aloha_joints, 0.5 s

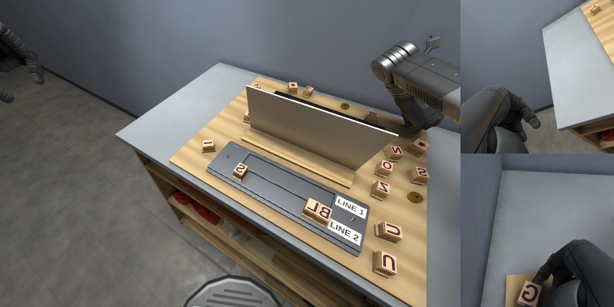R joints 102 32 -101 48 58 -110 161, 626 -470 896, 31 -39 -87, -78 -63 0, 13, tips 15 27 124, 15 67 125, 7 43 70, -10 40 61, -21 39 56. L joints 149 84 -96 110 99 -94 19, 392 398 1106, 0 0 -100, -98 17 0, 25, tips 15 -19 124, 15 -75 125, 6 -43 74, -10 -40 66, -21 -39 59. Torso joints 193. Base. Head 7 42. Camera 148 11 1271, 63 9 -77, 12 -99 -2
[2.602, 1.461, -1.680, 1.922, 1.736, -1.644, 0.334, 0.26, 0.015, -0.019, 0.124, 0.015, -0.075, 0.125, 0.006, -0.043, 0.074, -0.010, -0.040, 0.066, -0.021, -0.039, 0.059, 1.781, 0.557, -1.763, 0.834, 1.016, -1.912, 2.811, 0.14, 0.015, 0.027, 0.124, 0.015, 0.067, 0.125, 0.007, 0.043, 0.070, -0.010, 0.040, 0.061, -0.021, 0.039, 0.056, 0.193, 0.000, 0.000, 0.000, 0.120, 0.739]

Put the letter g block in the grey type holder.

[2.603, 1.461, -1.680, 1.923, 1.737, -1.644, 0.334, 0.26, 0.016, -0.019, 0.124, 0.015, -0.075, 0.125, 0.006, -0.043, 0.074, -0.010, -0.041, 0.066, -0.021, -0.039, 0.059, 1.859, 0.594, -1.751, 0.944, 1.021, -1.979, 2.778, 0.00, 0.016, 0.036, 0.122, 0.017, 0.057, 0.123, 0.007, 0.043, 0.065, -0.010, 0.041, 0.057, -0.021, 0.040, 0.052, 0.194, 0.000, 0.000, 0.000, 0.120, 0.739]
